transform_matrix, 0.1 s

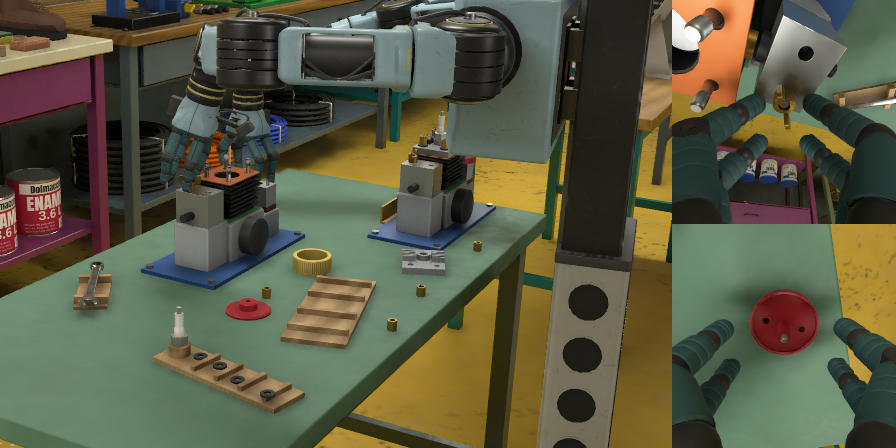R 583 -312 62, 0 0 -100, 89 -46 0, 75, tips 18 -46 131, 19 46 131, -19 46 131, -19 -46 131. L 559 53 159, 29 4 -96, -16 99 0, 27, tips 19 22 131, 19 -22 131, -19 -21 131, -19 21 131. Base. Camera -150 1585 648, 26 -91 -32, -96 -29 3
right matrix: 0.462 0.887 -0.002 0.583 0.887 -0.462 -0.002 -0.312 -0.002 -0.001 -1.000 0.062; gripper: 0.075; thumb: 0.018 -0.046 0.131; index: 0.019 0.046 0.131; middle: -0.019 0.046 0.131; ring: -0.019 -0.046 0.131
left matrix: -0.944 -0.161 0.288 0.559 -0.155 0.987 0.045 0.053 -0.291 -0.002 -0.957 0.159; gripper: 0.027; thumb: 0.019 0.022 0.131; index: 0.019 -0.022 0.131; middle: -0.019 -0.021 0.131; ring: -0.019 0.021 0.131
base: 0.000 0.000 0.000

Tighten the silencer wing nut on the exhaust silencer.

right matrix: 0.462 0.887 -0.002 0.583 0.887 -0.462 -0.001 -0.312 -0.002 -0.001 -1.000 0.061; gripper: 0.076; ring: -0.019 -0.047 0.131
left matrix: -0.946 -0.152 0.287 0.559 -0.146 0.988 0.043 0.053 -0.291 -0.001 -0.957 0.158; gripper: 0.022; thumb: 0.018 0.017 0.131; index: 0.019 -0.017 0.131; middle: -0.019 -0.016 0.131; ring: -0.019 0.013 0.131
